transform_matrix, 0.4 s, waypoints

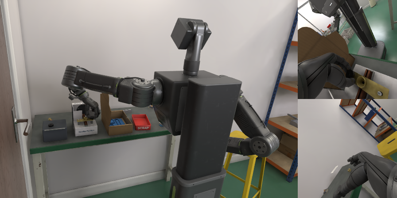R 289 -261 89, 96 28 5, 28 -96 4, 81, tips 13 -10 103, 18 89 104, 3 90 105, -11 90 102, -24 88 86. L 480 334 98, 0 0 -100, 52 85 0, 24, tips 13 -21 105, 20 -57 106, 6 -57 105, -8 -34 55, -18 -33 50. Base. Camera -693 540 653, 85 -41 -34, -40 -91 8
right matrix: -0.063 0.276 0.959 0.289 0.024 -0.960 0.278 -0.261 0.998 0.040 0.054 0.089; gripper: 0.081; thumb: 0.013 -0.010 0.103; index: 0.018 0.089 0.104; middle: 0.003 0.090 0.105; ring: -0.011 0.090 0.102; little: -0.024 0.088 0.086
left matrix: -0.853 0.522 0.001 0.480 0.522 0.853 0.000 0.334 -0.001 0.001 -1.000 0.098; gripper: 0.024; thumb: 0.013 -0.021 0.105; index: 0.020 -0.057 0.106; middle: 0.006 -0.057 0.105; ring: -0.008 -0.034 0.055; little: -0.018 -0.033 0.050
base: 0.000 0.000 0.000

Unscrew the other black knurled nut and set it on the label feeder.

right matrix: -0.066 0.276 0.959 0.289 0.025 -0.960 0.278 -0.262 0.997 0.043 0.057 0.089
left matrix: -0.978 0.209 -0.001 0.480 0.209 0.978 -0.001 0.335 0.001 -0.001 -1.000 0.097; gripper: 0.003; thumb: 0.014 -0.039 0.099; index: 0.019 -0.048 0.103; middle: 0.005 -0.050 0.102; ring: -0.008 -0.034 0.053; little: -0.017 -0.033 0.048
